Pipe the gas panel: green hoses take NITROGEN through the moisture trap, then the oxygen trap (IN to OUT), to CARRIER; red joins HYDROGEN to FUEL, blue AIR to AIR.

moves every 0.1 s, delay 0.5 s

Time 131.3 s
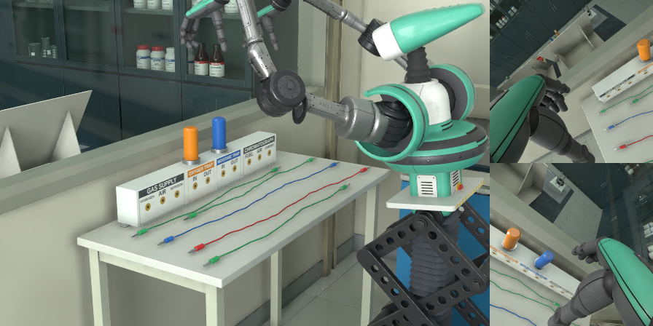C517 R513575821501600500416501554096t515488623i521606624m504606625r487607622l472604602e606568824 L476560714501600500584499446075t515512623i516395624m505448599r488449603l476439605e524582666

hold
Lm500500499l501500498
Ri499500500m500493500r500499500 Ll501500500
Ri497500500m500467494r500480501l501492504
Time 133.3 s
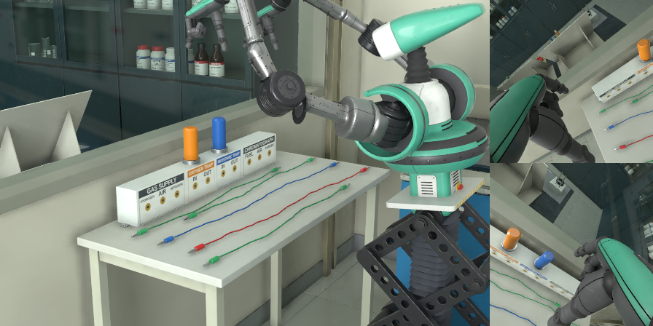C517 R512575821500600499416500554072t515488623i515605624m507544575r490540567l479539561e606569824 L476560714501600500584499446072t515512623i515395624m506457574r490460567l479461560e524582666

R479508470475499512500e501513510
R479506466471500512500e501515510
R481501464466501512500e502516511
R482497463460502512500e503519513
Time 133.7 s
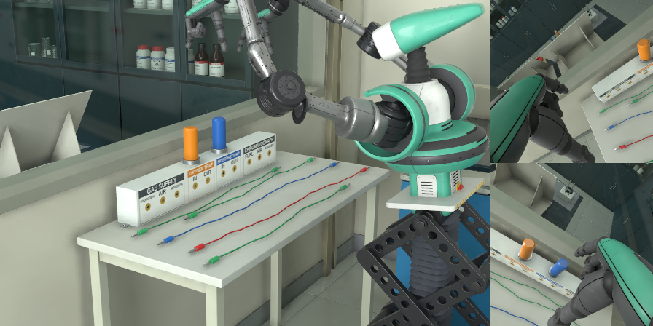C517 R507578815492599485415501552072t515488623i515605624m507544575r490540566l478539560e605571825 L476560714501600500584499446072t515512623i515395624m506457574r490460567l479461560e524583666

R484490464455503511500e502522513
R487485469451504509500e503525513
R491480476446505506500e504524513
R493476488442506503500e507524513
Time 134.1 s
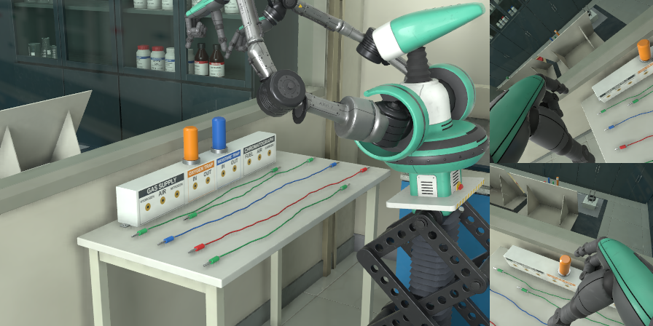C517 R498580800478584451414507550072t515488623i515605624m507544575r490540566l478539560e605575828 L476560714501600500584499446072t515512623i515395624m506457574r490460567l479461560e524582666

R494475500438507501500e505527512
R495477515435508498500e508528512
R496483529433509496500
R497492543431509494500
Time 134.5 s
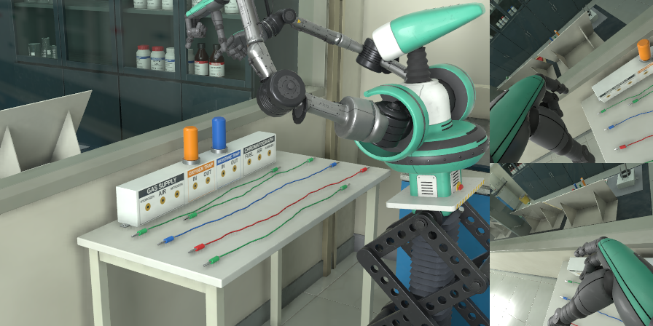C517 R491572783466525409415532541072t515488623i515605624m507544575r490540566l478539560e606586834 L476560714501600500584499446072t515512623i515395624m506457574r490460567l479461560e524583666

R498505554430509493500
R500521563430510491500
R502538567430512491500
R507555567432514490500e513527506
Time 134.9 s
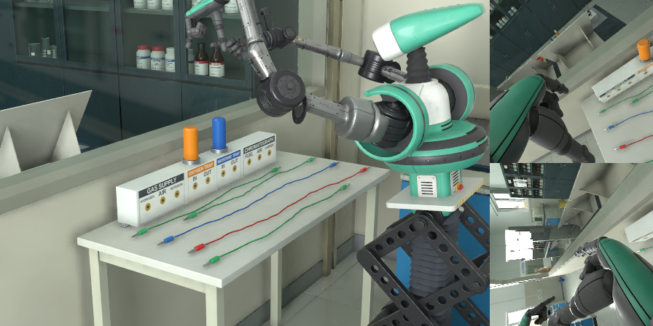C517 R488560788454448428420560508072t515488623i515605624m507544575r490540566l478539560e609596839 L476560714501600500584499446072t515512623i515395624m506457574r490460567l479461560e524582666

R512570561434516490500e514525505
R519580554437519490500e514523504
R526587545440521491500e514523503
R533584540445524492500e513520502
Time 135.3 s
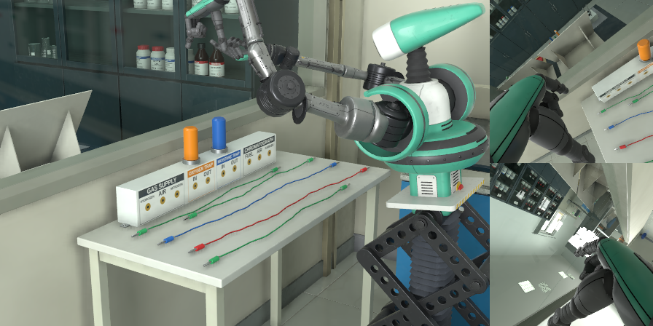C517 R486567816438422509426554459072t515488623i515605624m507543575r490540566l478539560e614608843 L476560714501600500584499446072t515512623i515395624m506457574r490460567l479461560e524582666

R538574538451528495500e511518501
R541560538456532499500e508515500
R542551534462534502500e505514499
R543544528467534503500e505512498
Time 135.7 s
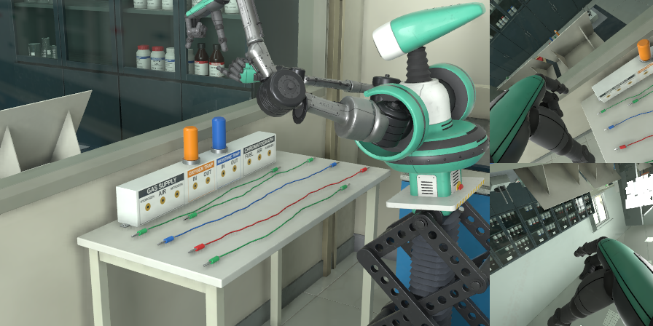C517 R493601842441474577419519444072t515488623i515605624m507543575r490540566l478539560e620618845 L476560714501600500584499446072t515512623i515395624m506457574r490460567l479461560e524582666

R543540521472533503500e505512498
R541534516476531503500e504510498
R538530510480528502500e504509498
R534524507484525501500e503507498
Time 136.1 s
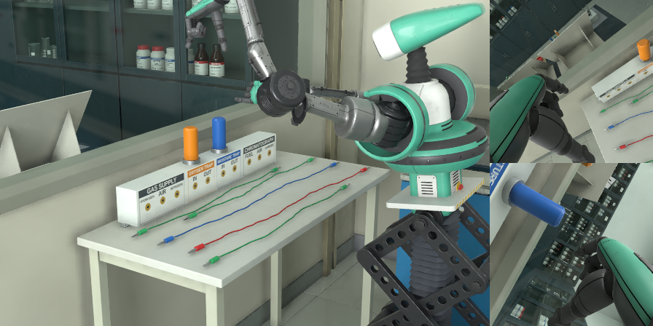C517 R511630859479533592402496479072t515488623i515605624m507543575r490540566l478539560e624625845 L476560714501600500584499446072t515512623i515395624m506457574r490460567l479461560e524583667

R530520504487522501500e502506499
R525517502490519501500
R519512500493515500500
R513507500495511500500
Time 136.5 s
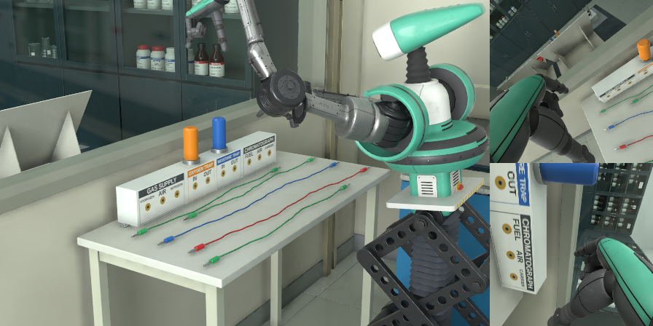C517 R527645865511562578402493520072t515488623i515605624m507543575r490540566l478539560e626628845 L476560714501600500584499446072t515512623i515395624m506457574r490460567l479461560e523583666

R508504500497507500500
R504502500
hold
hold
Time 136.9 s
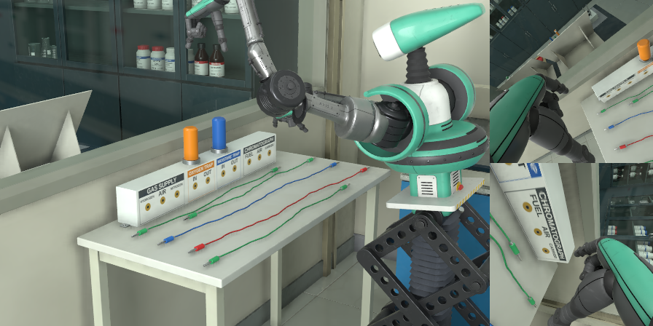C517 R540654866531575559412498548072t515488623i515605624m507543575r490540566l478539560e628631845 L476560714501600500584499446072t515512623i515395624m506457574r490460567l479461560e523583667

hold
hold
hold
L500500500
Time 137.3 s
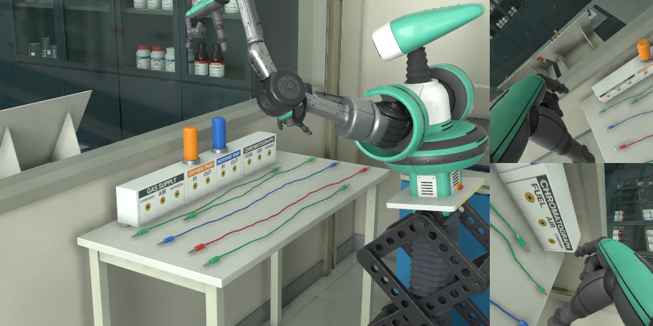C517 R543656866536576554417500556072t515488623i515605624m507543575r490540566l478539560e628632844 L476560714501600500584499446072t515512623i515395624m506457574r490460567l479461560e524583667

L495505502499499500500
L487515505498497501500
L476529509496495502500
L466543512493493504500
Re501500500 L459556513491493505500e492527504
L456567513489493507500e492533504
L457577512487494509500e494538501
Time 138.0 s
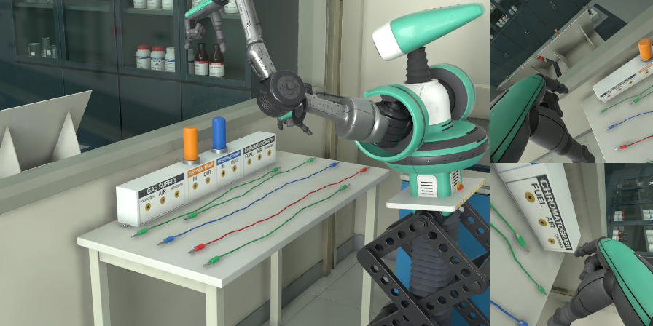C517 R543656866536576554417500555072t515488623i515605624m507543575r490540566l478539560e628632844 L474563715500600499585499447072t515512623i515395624m506457574r490460567l479461560e523584667

L460585510485496510500e496538499
L465589507484499510500e499541498
L472590505484502510500e501541497
L481588504484505510500e504539494
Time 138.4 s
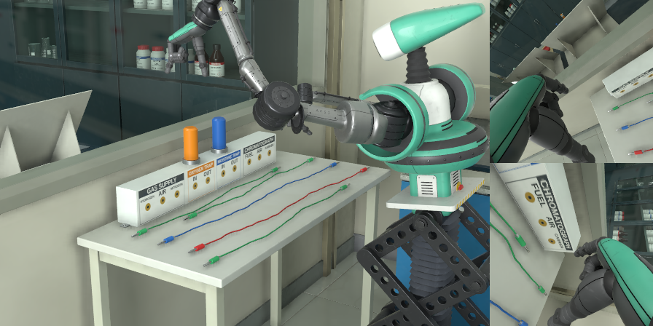C517 R543656866536576554417500555072t515488623i515605624m507543575r490540566l478539560e628632844 L458585719495599486590498456072t515512623i515395624m506457574r490460567l479461560e520594668

L489583503485507510500e506536492
L496574503487509508500e508532491
L502563502489509506500e508526492
L505549501492508504500e507520493
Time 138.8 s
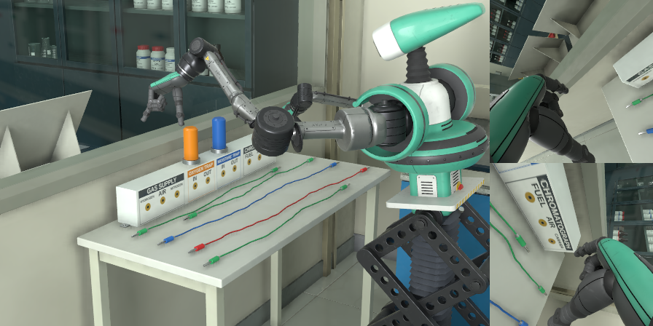C517 R543656866536576554417500555072t515488623i515605624m507543575r490540566l478539560e628632844 L443616721485593467591500460072t515512623i515395624m506457574r490460567l479461560e519606668

L505534501495506503500
L503519500497504502500
L501507500
hold
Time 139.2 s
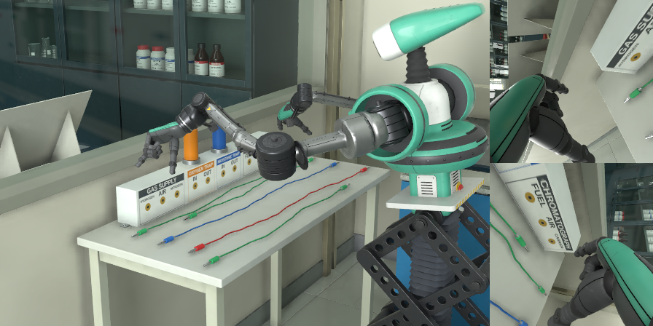C517 R543656866536576554417500555072t515488623i515605624m507543575r490540566l478539560e628632844 L438648721471582450587501450072t515512623i515395624m506457574r490460567l479461560e521621666

hold
hold
hold
hold
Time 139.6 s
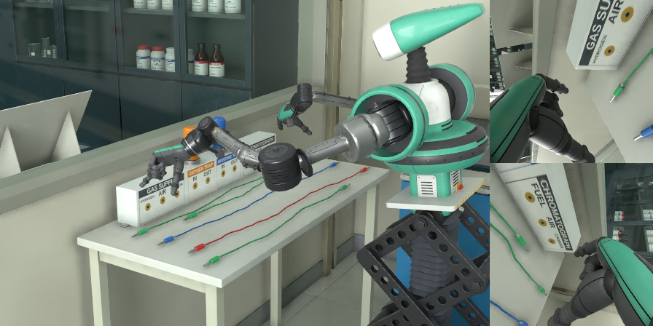C517 R543656866536576554417500555072t515488623i515605624m507543575r490540566l478539560e628632844 L440661722464576447583500444072t515512623i515395624m506457574r490460567l479461560e524627663

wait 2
L500499500
Rt500502501i500492502 Lt500498501i500508502
R499501500t500507502i500487502 L500500500t500493502i500513502
R498503501t500512501i500484501 L499502500t500488501i500516501
R497506502t500513501i500488500 L499505501t500487501i500512500
R497507503t500509500i500489500 L499506501t500491500i500511500
R496509503t500507500i500488500 L498507502t500493500i500512500
R494511504t500506500i500488500 L497509502t500492500i500512500
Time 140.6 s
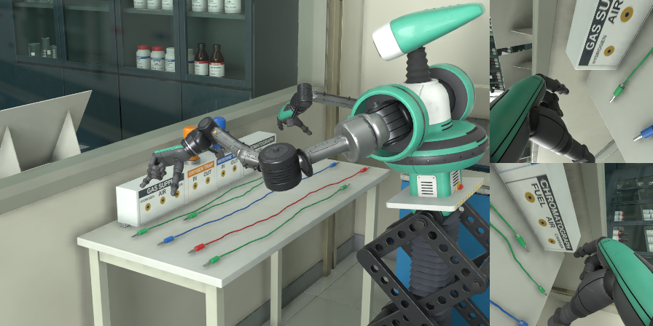C517 R543656866536576554417500555069t515489623i515601625m507543575r490540566l478539560e628632844 L439661722464577447583500444069t515511623i515399625m506457574r490460567l479461560e524627663

R493513505t500508500i500488500 L496511503t500491500i500512500
R491515505t500509500i500495500 L496513503t500491500i500505500
R491517506t500509500i500494500 L496514503t500491500i500506500
R490519507t500509500 L495515503t500491500
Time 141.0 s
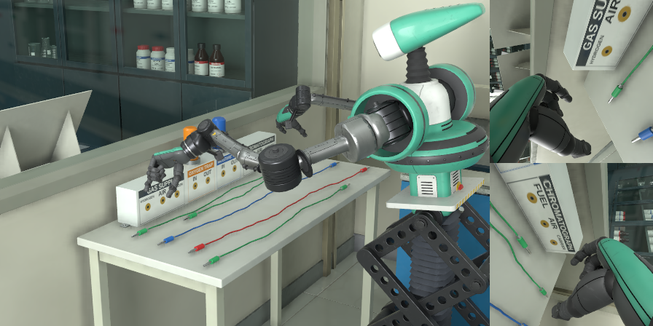C517 R542659867536576554417500556044t515504625i515582626m507544575r490540566l478539560e627633843 L439663722464577447583500444044t515496625i515418626m506457574r490460567l479461560e524628664

R490519507t500510500 L495516504t500490500
R490519506t500503499i500495499 L495517504t500497499i500506499r500500499
R490518506t501516496i502483495m500500498r500500498l501501498 L494518504t501483496i502518495m500500498r500500497l500500498
R490518507t500504500i499500500m499500500r500500501l501500500 L494517504500500500500t500497500i499500500m500499500r500500499l500500499
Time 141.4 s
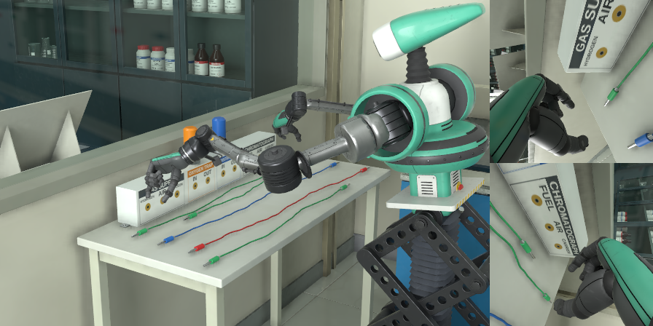C517 R539664869536576554417500556031t515512625i515572626m507543575r490540566l478539560e626635842 L437668723464577447583500444030t515487625i515428626m506457574r490460567l479461560e523629666

R490518507t501510498i501494498m500500499r500500499l500500499 L495516504t501487497i501508497m500500499r500500499l500500499
R490518506t500497501i499510502m500500501r500500501l500500501 L495516504t500505501i499490502m500500501r500500501l500500501
R491517506 L496515503
R492516506 L496512503
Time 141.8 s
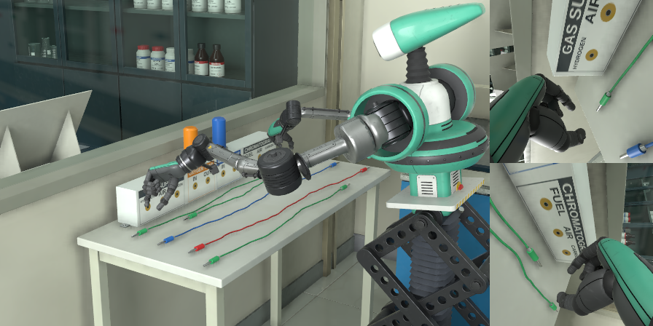C517 R534673872536576554417500556015t515523624i516563624m507543574r490540566l479539559e622637839 L434676725464577447583500444014t515476624i516437624m506457574r490460566l479461559e524633670

R493514505t499498501e492499496 L497510502
R494511504 L497509502
R495508503 L498507502
R496507502499500500500 L498505502
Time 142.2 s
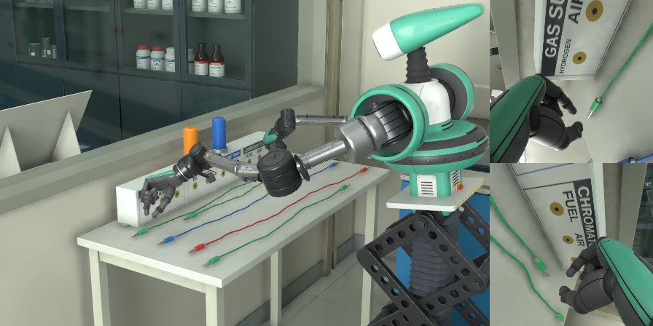C517 R529681875536576553417500556012t516528624i516566625m507543574r490540566l479539559e617639836 L432683726464577447583500444011t516472623i516435625m506456574r490460565l479461559e524635674

R497506501 L499504501
R498504502 L499503500
R499502501 L500502500
hold
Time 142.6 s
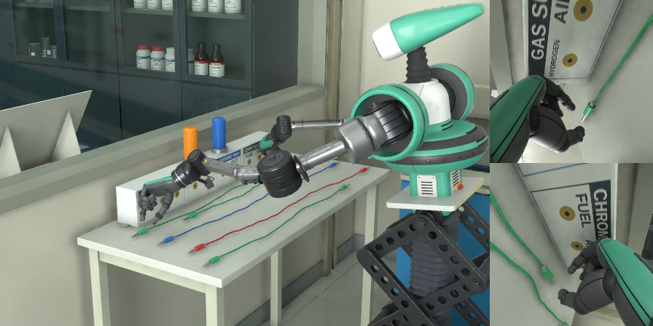C517 R527686876536576554417500556015t515525625i515568625m507543575r490540566l479539560e614639834 L431687727464577447583500444016t515475624i516432625m506457574r490460566l479461559e524636677

hold
hold
R500504500 L498503500500499500500
R500509500 L496508500
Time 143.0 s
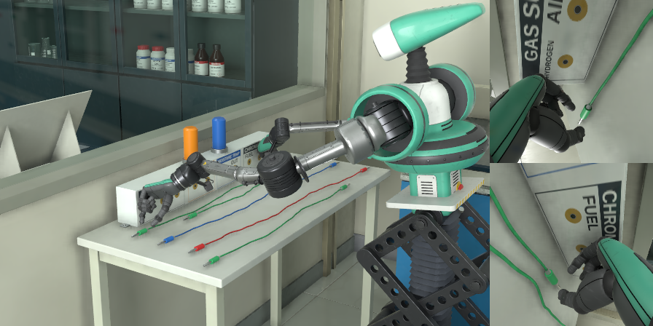C517 R526688877536577553417501556015t515525625i515568625m507543575r490540566l479539560e613639833 L430688728464577447583500444016t515475624i516432625m506457574r490460566l479461559e524637678

R500514499 L494512500500498500500
R499515499 L493514500500498500500
R499513500 L493512500500498500500
R500509500 L495508501
R501505499 L498504501500499500500
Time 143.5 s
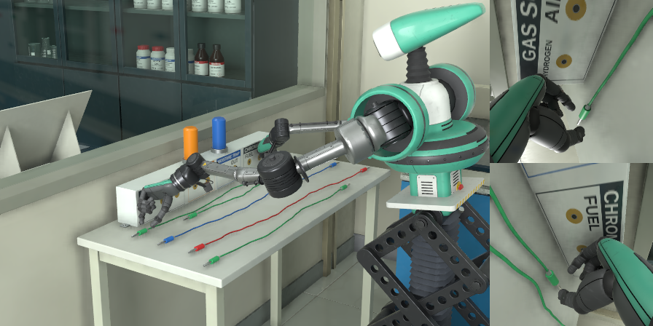C517 R525690877536577553417501556015t515525625i515568625m507543575r490540566l479539560e613640832 L429690727465577446583500445016t515475624i516432625m506457574r490460566l479461559e524637679

R500502499 Lt501498500i500501500
Lt501490498i501509498m500500498r500500499l500500499
Rt501499500 Lt502482495i502517495m500500497r500500497l500500497
Rt501504500i500498501 Lt502481495i502518495m500500497l501500497
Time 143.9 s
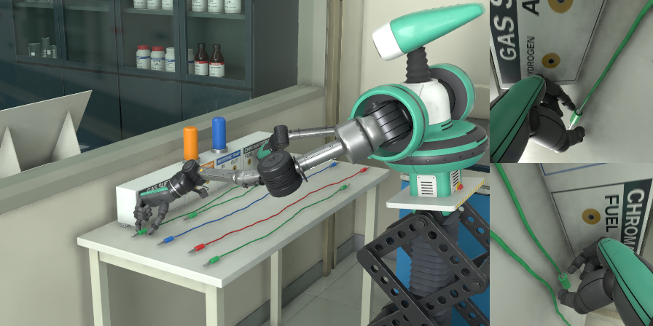C517 R525695877536577553417501556015t515525625i515568625m507543575r490540566l479539560e612641831 L427694728466577445585500447016t515475624i515433625m506457574r490460566l479461559e524638685

Rt501506500i500496501 Li502511497m500500497r500500497
Ri500496500 Lt501493498i501507498m500500497r500500497l501499498
R501502501500500500500t501505500i501493500 Lt501492498i501508497m500500497l501500498
Rt501505500i501492500 Lt501491498i501509497m500500497r500500497l500500498
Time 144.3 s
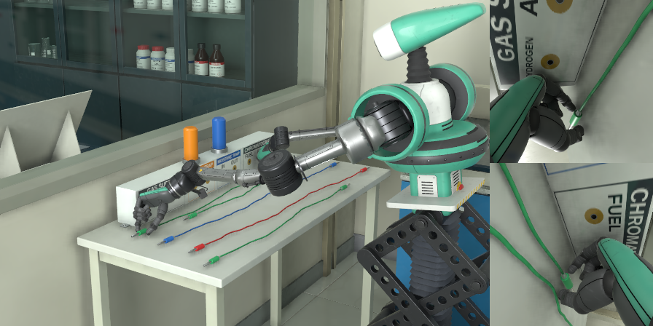C517 R525695877536577553417500556016t514525624i515569625m507543575r490540566l479539560e612641831 L427695728466577445585500448004t515467622i516440623m506457572r490460565l479461558e524638686

R501502500t501505500 Lm500500497r500500497l500500498
Rt500505500i501491499
Rt500505500i501490499 Lt502490497i502510497m500500497r500499498l500499498
Rt500505500i501490499
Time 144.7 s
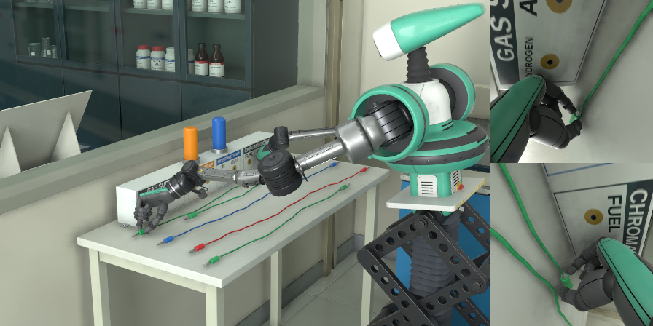C517 R525695877536577553417500556010t514530625i515567626m507543575r490540566l479539560e612641831 L427695728466577445585500447001t515465622i516441623m506456569r490460561l479460556e524638685

Rt501504498i502492497m500500499
Rt501511496i502487495m500500497r500500498l500500498 Lt501490497i501511497m500499498r499499499l500499499
Rt502516493i503481492r500500497
R501501499500499499500t502517494m500500497l501500497 L500501499
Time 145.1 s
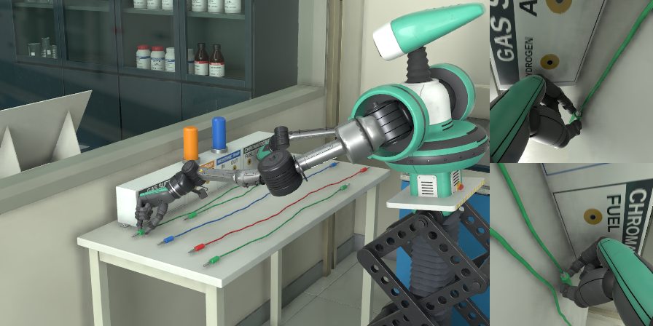C517 R525695877535577553417499556002t515535625i515561627m507543575r490540566l479539560e612641831 L427695728466577445585500447001t515465623i516441623m506456565r491460558l479460553e524638685

R501494496500497499500m500500497r500500497 L504494499499503500500t502488497i502511496r500499499l500499499
R500484491500493498500m500500497r500500497l501501497 L510484500498507500500
R500469484500488497500t502513495i503484494m500500497 L519469501497512499500t501490497i501510497r500499499e497489465
R499460476501483496500t501509497i502489496m500500497r500500497l500500498 L526460504496516499500t501489496i502511496r500499499
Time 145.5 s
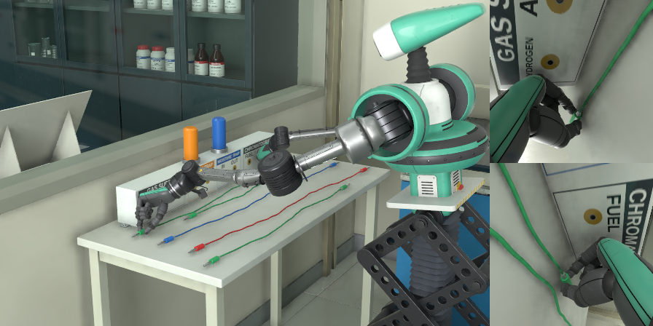C517 R525695877535577553417499556000t515536624i515559626m507544573r490540565l479539559e612641831 L427694728466577445585500447001t515465623i516442624m506456563r490459557l479459552e524638685

R494463469501478495500t501510497i502487496m500500497l500500498 L530463510495521499500t501488496i502512496
R488473464501475493500t501513496i502486496m500500497r500501497l500500498e508489509 L531473518494525498500t501487496i502513495
R484484462501473493500t502515495i503485495m500500497l500501498e503490506 L529484524493527498500
R481491463501473493500t502517494i503483494m500500497l500501498 L526490527493528498500
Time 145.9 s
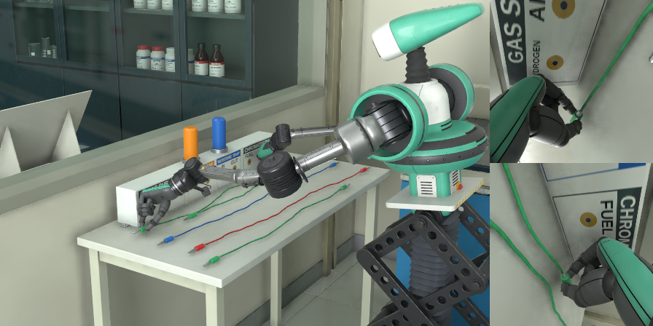C517 R525689873532576557412502547000t515537624i516559626m507544569r490540561l479540555e616641834 L430688728461575447580498440001t515465623i516442624m507455562r490458556l478458551e524636677

R481496463501473493500i503483493m500501498r499501498 L526495529494528498500
R480496462501473493500l500501499 L525496529494527498500
R480497462501473494500m500501499r500501499 L525497529494527498500
R480497463500473494500 L524497529494527498500
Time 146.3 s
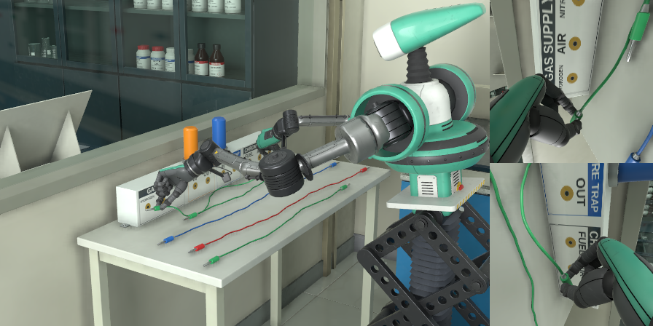C517 R521677859516572567401509514000t515536624i516558626m507544565r490541558l479540553e620637838 L442676735446572456555491417001t515464623i516442624m507455562r490457556l478458551e524631665

R481497464500473494500r500502499 L524497528493527498500
R480497464501473493500 L523497528493527499500
R480500466501473493500 L521498528494527499500
R480502470501474494500 L517503526494526498500
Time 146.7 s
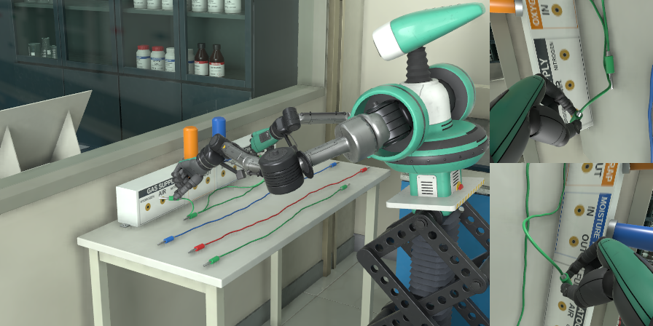C517 R512676843496570571405519476001t515536624i516558626m507545563r490542556l478542551e617635838 L451675748434570474519481404001t515464623i516442624m507455562r490457556l478458551e524629664

R481512481500476495500 L508512523494524498500
R482520493500479495500 L499520519495521499500
R486522502500484496500 L493521513497515499500
R490517505500490498500 L492517507498510499500
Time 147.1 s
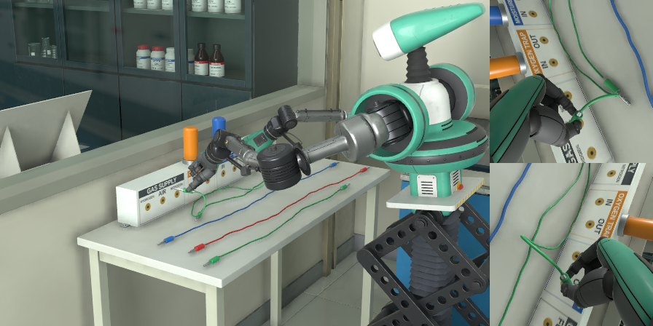C517 R504675830478570568420527446001t515536624i516558626m507545563r490543556l478542551e614634836 L459674760429570491485473405001t515464623i516442624m507455562r490457556l478458551e523628666

R495509504500495499500 L495509502499505500500
R499503501t503514495i502486495 L499503500t501492498i501509498
Rt503510497i501491497e500497502 Lt501496499i501505499
Rt503508498i501492498r500500501 Lm500500501r500500501l500500501
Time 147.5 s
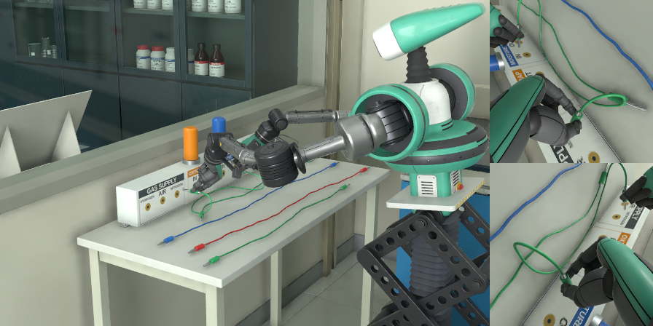C517 R495682823462572558446533423001t515536624i516558626m507545563r490543556l478542551e606633832 L461681770431572510453467418001t515464623i516442624m507455562r490457556l478458551e521629675

Rt502509498m500500501
Rr500499501 Lm500500502l501501501
Rl500500501
hold
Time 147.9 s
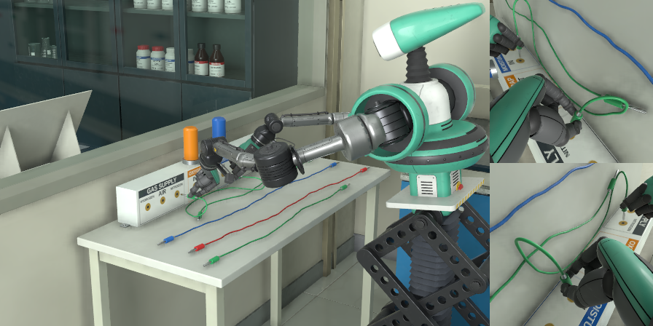C517 R494684824460572556450534421001t515536624i516558626m507545563r490543556l478542551e605633831 L460683771432572512450466421001t515465624i516442625m507455562r490457556l478458551e521630677

R499500501501497502500 L499500501501499501500
R498500503502495503500 L497501502502498503500
R497500505502495502500 L496501503
R495500504 L495500503
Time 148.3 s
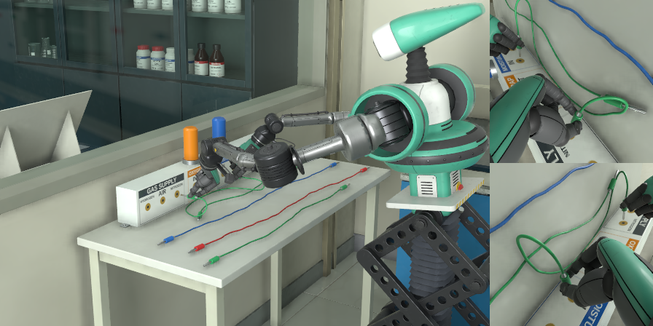C517 R494684824460572556450534421001t516536625i516559627m507545563r490543557l478542551e605632831 L460683771432572512450466421002t515465624i516441625m507456564r490457557l478459552e521630677

R494500504 L494500504
R493500504 L493500504
L495499503
R498499501 L498499501
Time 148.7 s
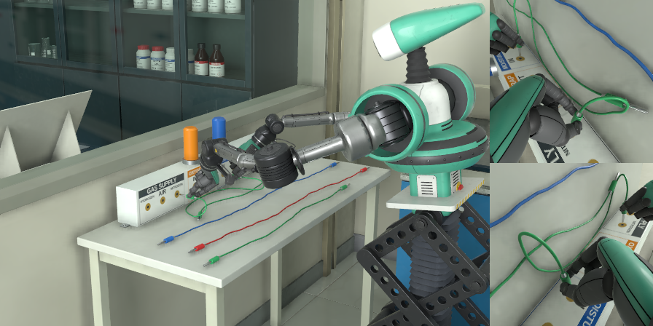C517 R493684825455570556452534419001t516536625i516559627m507545564r490542557l478542552e606633831 L459683771430570512452466419002t515465624i516441625m507455564r490458557l479459552e521630677

R500499500
hold
hold
hold
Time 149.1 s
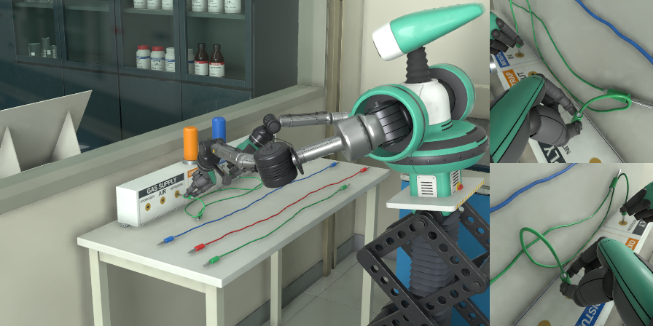C517 R490684827455570555453534418001t516536625i516559627m507545564r490542557l478542552e604632830 L456684773430570512452466419002t515465624i516442625m507455564r490458557l479459552e521631680

hold
Rt500508498i501490497m500499501
hold
Rt500509497 Lr500500501
Rt501513495i502486495 L499499500t501490497i501509497
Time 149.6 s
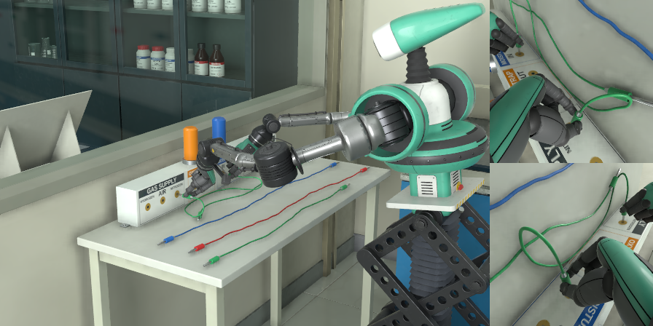C517 R490684827454570555453534418001t516536625i516559627m507545564r490542557l478542552e603632830 L456683773430570512452466419002t515465624i516442625m507455564r490458557l479459552e521631680

R499499501t501514495i502485495m500501499 L498499501t502489496i502510496m500500499r499500500
R496499503r500501499l501500499 L496499503t502488496i502512496r499499499
R494499504 L494499504l500499499
R493500505m500500499 L493500505r500499499
R493499506t501514495i503484494 L492500505
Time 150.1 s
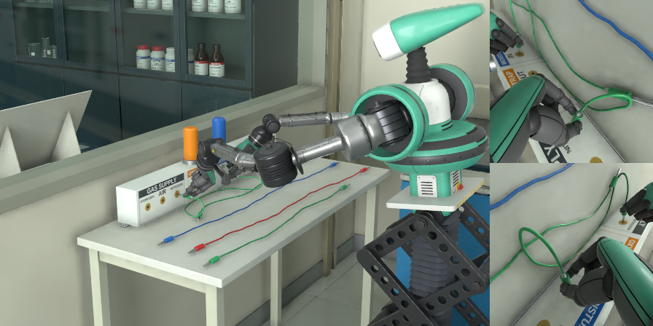C517 R490684827454570555453534418001t516536625i516559627m507544564r490542557l478542552e603632830 L456683773430570512452466419002t515465624i516442625m507455564r490458557l479459552e521631680

R493499505t501517494i503481493 L493500505t501485495i502514495
Rt500520492i504479491 Lt500482493i502517493
Rt500523491i504476490 Lt501484494i502516493
R498500502t501525489i505474488 Lt501493498i501507497l500501501
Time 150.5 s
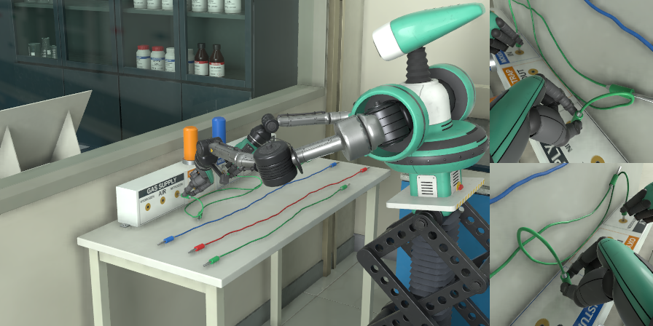C517 R489684827455570555453534418001t516536624i516559626m507545563r490543556l478542551e602632828 L454683774430570512452466419001t516465624i517442625m507455563r490457557l478459552e521631682

Rt501528487i503471485 Lt501499500i500502499m500500502r500501502l500501502
Rt502528487 Lt500504502i499496502m500501511r500503510l501503508
L499502499t500506502i499495502m500501510r500503508
Rt502527488i505471486 L501500499t500505501i499497501m500501503r500501502l501501502e499496498
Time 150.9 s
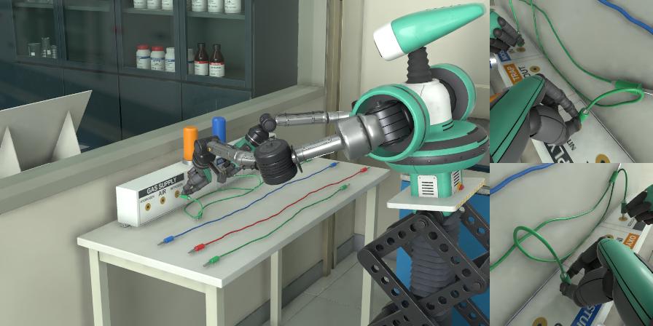C517 R487684829455570555454534418000t517536624i516558626m507545563r490543556l478542551e600631827 L453682776430570513452466419000t515458622i517448623m507456563r490457556l478458551e521631685

Lt501504501i500498500m500500498r500500498l500499499
L500499500t501503500i500498499m500500498l500500499
Lt500503500i499497500r500499500l500500499
Lt500509501i499490501m500500502r500500502l500500501
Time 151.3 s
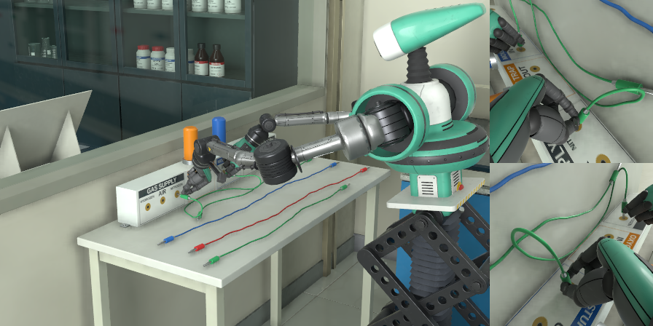C517 R487684829455570555453534418000t516537624i516558626m507545563r490543556l478542551e600631827 L453683776429570513452466419000t515459622i516445624m507457570r490459562l479460556e521631685

Lt500509501l500500502
Li499493501m500500502r500500502
Lt500504500i500497500m499500502r500500502
Li500498500l501500501
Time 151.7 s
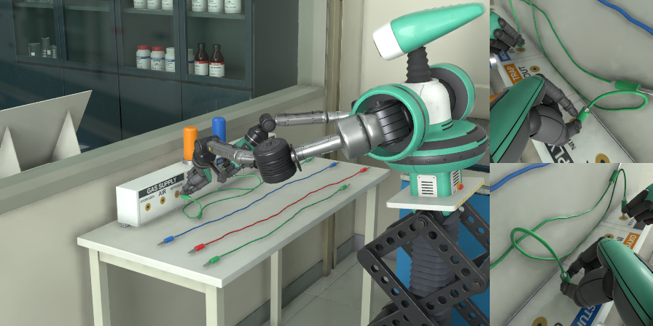C517 R487684829455570555453534418000t516537624i516558626m507545563r490543556l478542551e600631827 L453682775430570512452466419000t515464623i516443624m507457570r490460562l479461557e521630685

hold
Lm500500501r500500501
L500501500l500500501
hold
